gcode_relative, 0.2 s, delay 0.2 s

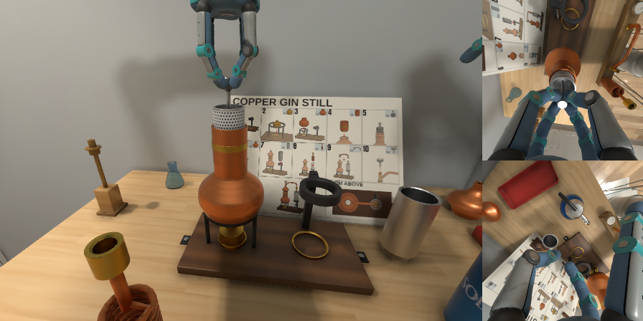R 500 -101 331, -1 0 -100, -51 86 0, 13, tips 0 -13 123, 95 0 110, 0 13 123, -96 0 109. L 403 224 314, 1 0 -100, -17 -99 0, 9, tips 0 11 123, 11 0 123, 0 -12 123, -12 0 123. Base. Head 32 24. Camera 155 49 325, 77 48 -41, 53 -85 0

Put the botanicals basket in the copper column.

T1 G91 G1 X0.0 Y0.0 Z0.0 A0.0 B0.0 C0.0 S12.3
T2 G91 G1 X-0.1 Y0.0 Z-13.9 A0.0 B0.0 C0.0 S0.0
